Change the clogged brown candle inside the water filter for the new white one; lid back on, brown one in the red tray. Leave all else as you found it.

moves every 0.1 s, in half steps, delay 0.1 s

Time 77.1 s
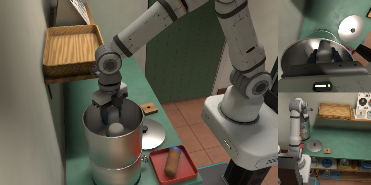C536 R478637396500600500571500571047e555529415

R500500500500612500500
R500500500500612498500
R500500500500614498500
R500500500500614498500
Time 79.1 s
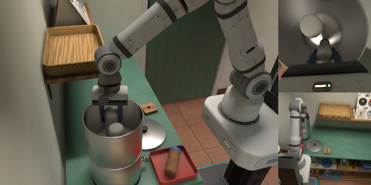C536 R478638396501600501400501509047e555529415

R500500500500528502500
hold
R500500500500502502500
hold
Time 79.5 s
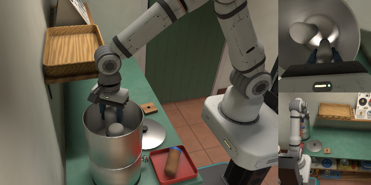C536 R478638396501600501406500534047e555529415

hold
R500500500500498502511
R500500500500496502500
R500500500500490502500
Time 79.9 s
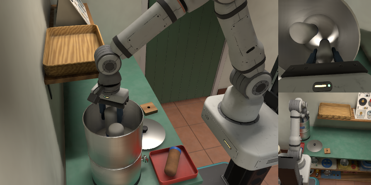C536 R478638396501600500406500534053e555529415

R500498500500480500500
R500498500500458500500
R500500500500438500500
R500500500500414500500
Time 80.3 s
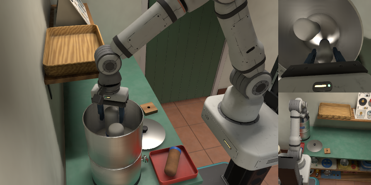C536 R478638396500600500401500513058e555529415

R500500500500398500500
R500500500500390500500
R502500500500388500500
R502498500500388500500
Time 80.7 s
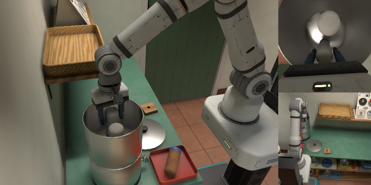C536 R478638396500600500411500455058e555529415

R500498500500388500500
R500500500500388500500
R500500500500386500500
R500500500500386500500
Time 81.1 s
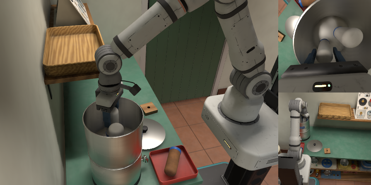C536 R478638396500600500478500402058e555529415

R500498502500388500500
R500500502500388500500
R500500500500388500500
R500500500500388500500
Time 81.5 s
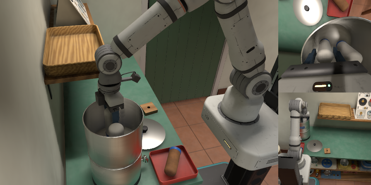C536 R478638396500600500554500416058e555529415

R500500500500388500500
R500500500500388500500
R500500500500388500500
R500498500500386502500
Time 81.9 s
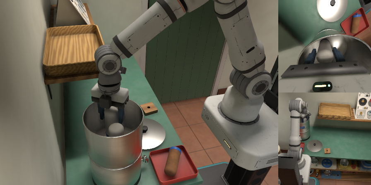C536 R478638396500600500598500478058e555529415

R502498500500386502500
R502498500500388500500
R500500500500388500500
R498502500500388500500
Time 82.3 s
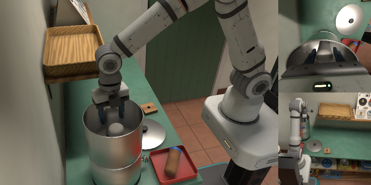C536 R478637396500600500584500554058e555529415

R500500500500392502500
R502498500500416502500
R502498500500444500500
R500500500500472500500
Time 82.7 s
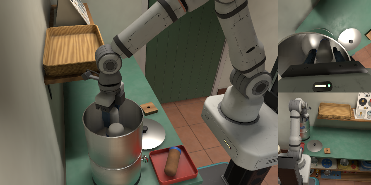C536 R478638396500600500533500594058e555529415

hold
hold
hold
R500500500500502500460
R500500500500504500460
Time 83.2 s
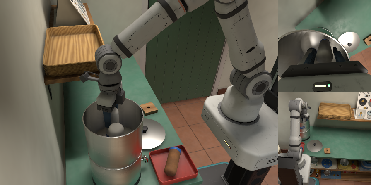C536 R478638396500600500526500597058e555529415

R500500500500510500460
R500500500500520500460
R500500500500540500490
R500500500500562500490
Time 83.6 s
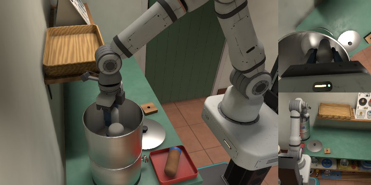C536 R478638396500600500533500595047e555529415

R500500500500584500490
R500500500500600500500
R500500500500608498500
R500500500500610498500
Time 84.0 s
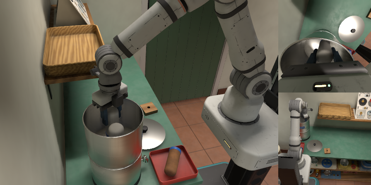C536 R478638396500600500577500564047e555529415

R500500500500610498500
R500500500499610498500
R500500500498610500500
R500500500498610500500
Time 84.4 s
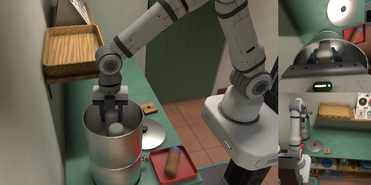C536 R478638396499600500600501493047e555529415

R500500500498612500500
R500500500498612500500
R500500500498610500500
R500500500498610500500
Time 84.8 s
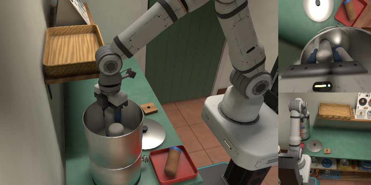C536 R478638396500600501566501425047e555529415

R500500500498610500500
R498500500498610500500
R498498500498610500500
R498498500498610500500
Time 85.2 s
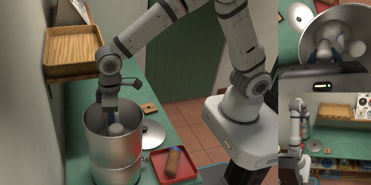C536 R478638396500600501496501400047e555529415

R500498500498610501500
R500498500498610501500
R500498500498610501500
R500498500498608501500
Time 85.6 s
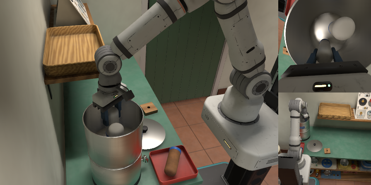C536 R478638396500600501428501431047e555529415

R500498500498602501500
R500498500500592502500
R500498500500576502500
R500498502500564502500
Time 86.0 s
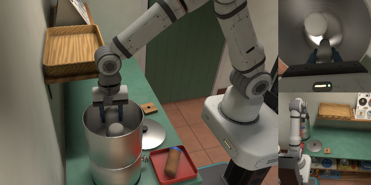C536 R478638396501600500400501494047e555529415

R500498500500552502500
R500500500500544500500
R500500500500528500500
hold
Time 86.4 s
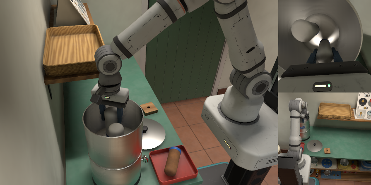C536 R478638396500600500404500528047e555529415

hold
R500500500500508500512
hold
hold
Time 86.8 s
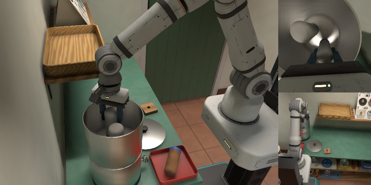C536 R478638396500600500405500530046e555529415

hold
R500500500500504500500
hold
hold
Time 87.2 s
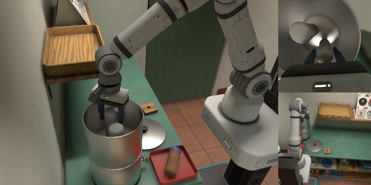C536 R478638396500600500406500534059e555529415

R502480500
R502460500500498500500
R502442500500486500500
R500434500500472500500
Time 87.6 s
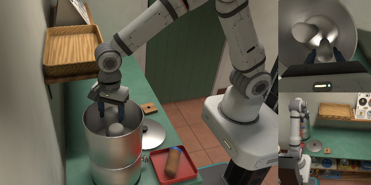C536 R478634396500600500406500534059e557528416

R500428502500464500500
R503426505500462500500
R514434520500460500500
R525444535500460500500
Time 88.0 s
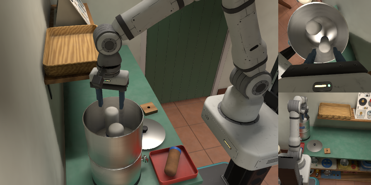C536 R479621396500600500401500512059e562525417

R535458550500460500500
R542472557500460500500
R545488562500458500500
R544500564500458500500
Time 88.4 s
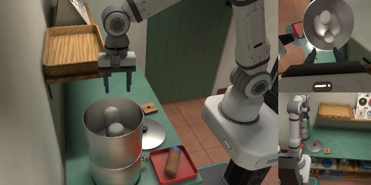C536 R485611405500600500401500484059e571520422

R543512562502460500500
R541524559502460499500
R538536554500458498500
R537546550500458500500
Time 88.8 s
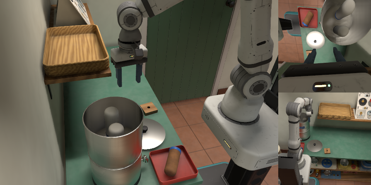C536 R493613416499600500409499460059e579517426

R533556543500460500500
R530560538502460500500
R525566533502460500500
R522568530500458500500
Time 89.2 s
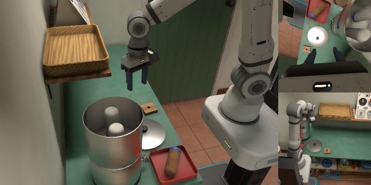C536 R500624427500600500426500432059e581517428

R521570526500458500500
R519572523500460500500
R518572521502460500500
R514574518502460500500
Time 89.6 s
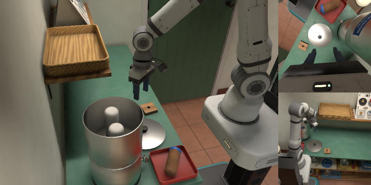C536 R505638432500600500449500414059e576518430

R512574517500458500500
R511574515500460500500
R511574513500460500500
R510576511502460500500
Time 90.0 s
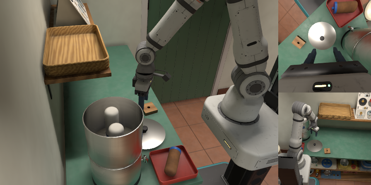C536 R508653436500600500475500403059e566522431

R508576510500458500500
R508576510500458500500
R506574508500462500500
R505568505502464500500
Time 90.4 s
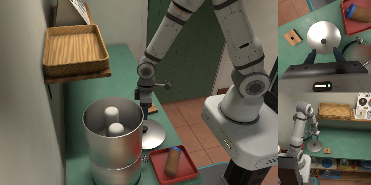C536 R509669438500600500504500400059e554528433

R503552503500472500500
R502536500500480502500
R502518500500490502500
hold
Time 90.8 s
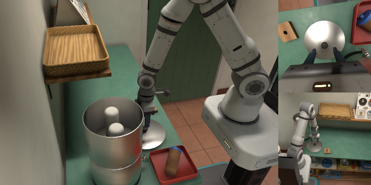C536 R510680438501600500523500403059e545535435

hold
hold
R500514502
R500532502
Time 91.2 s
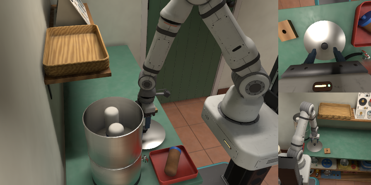C536 R510681438500600500526500404059e544535435

R500546502
R498548500
R500542500
R500534500
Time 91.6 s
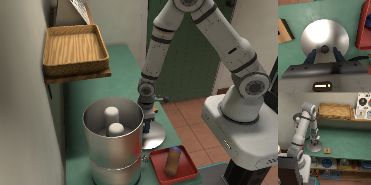C536 R510690438500600500526500403059e538541435

R500518500
R500506500
hold
hold
R500500500500500500460
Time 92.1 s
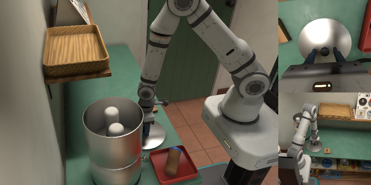C536 R510694438500600500526500403059e534544436

R500500500500500500460
R500500500500500500460
R500500500500500500460
R500498500500500500460
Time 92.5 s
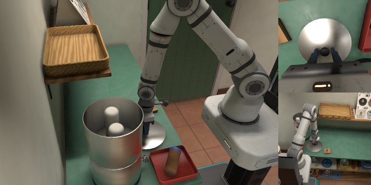C536 R510694438500600500526500403044e534544436

R500498500500500500466
hold
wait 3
R500482500
R500460500
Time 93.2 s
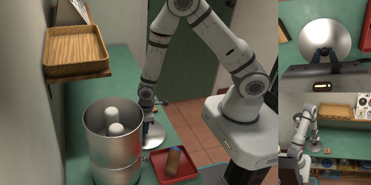C536 R510694438500600500526500403029e534544436

R502428499
R504406499
R507390498
R511384498
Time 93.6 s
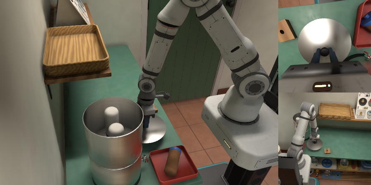C536 R510681438500600500526500403029e544535435

R513382497
R514382495
R516382492
R519384488
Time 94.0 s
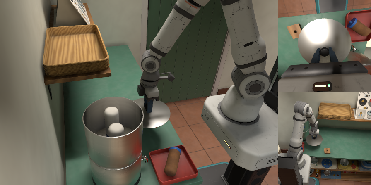C536 R513658438500600500526500403029e566522432

R520384486
R521386482
R518386476
R514388468
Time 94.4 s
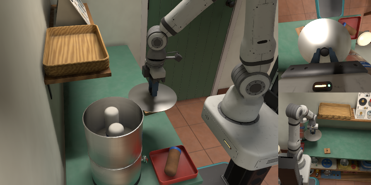C536 R517634435499600500526500403029e588515430

R504392456
R491400444
R473414432
R457428422
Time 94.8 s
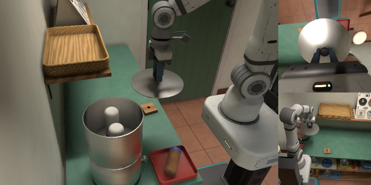C536 R518615428499600501526501403029e603514429

R444444415
R435456412
R424470414
R417480416
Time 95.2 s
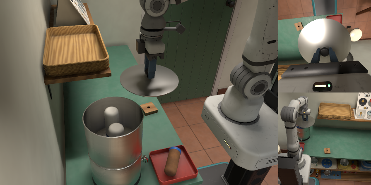C536 R508600410500600501526501403029e596514427

R414496422
R415510426
R421534436
R433552447
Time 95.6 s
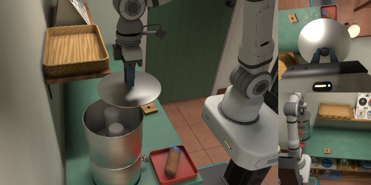C536 R491599394500600501526501403029e578518420

R455554466
R477544484
R493524496
R500510500
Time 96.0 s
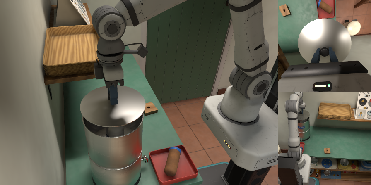C536 R481609386500600500526501403029e566523415

hold
hold
hold
R502512500
R502526500
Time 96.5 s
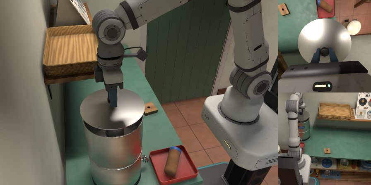C536 R481610386500600500526500403029e566523415

R502532500
R500526500
R500522500
R500520500
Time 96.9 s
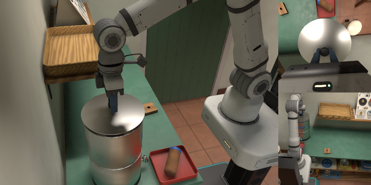C536 R481616386500600500526500403029e564524414

R500514500
hold
hold
R500500500500500500513
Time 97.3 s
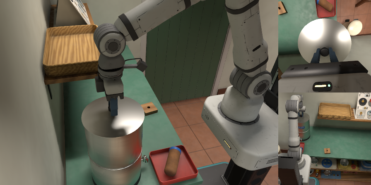C536 R481618386500600500526500403029e563524414

hold
hold
hold
hold
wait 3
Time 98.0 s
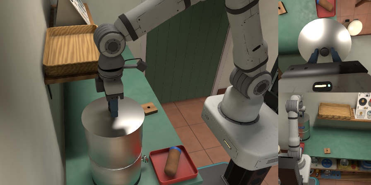C536 R481619386500600500526500403042e563525414

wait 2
R502486500500500500540
R500468500500500500540
R500440500500500500540
R498420500500500500540
R500404500500500500540
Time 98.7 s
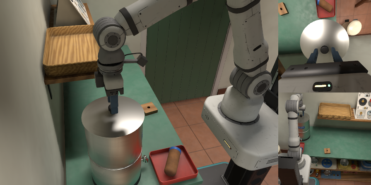C536 R481613386500600500526500403051e565524414

R507398504500500500540
R529408509500500500540
R550428514500500500533
R564466517
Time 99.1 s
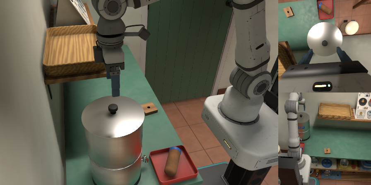C536 R483593387499600500526500403087e571521416

R564502517
R546526513
R525530506
R508522502
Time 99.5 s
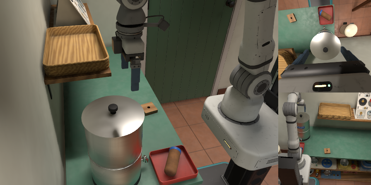C536 R494591390499600500526500403110e582517420

hold
hold
hold
hold
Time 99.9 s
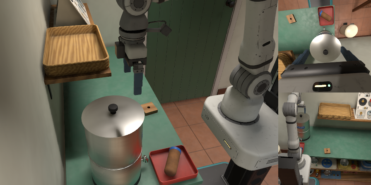C536 R495594390499600500526500403110e582517420

hold
hold
hold
hold
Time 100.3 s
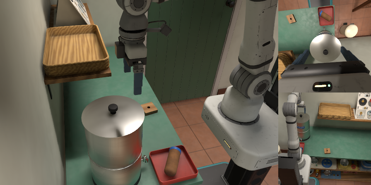C536 R495594390499600500526500403110e582517420

hold
hold
hold
hold
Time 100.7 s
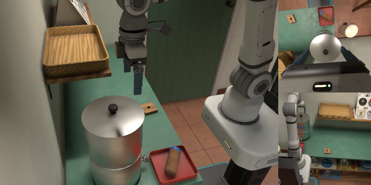C536 R495594390499600500526500403110e582517420

done
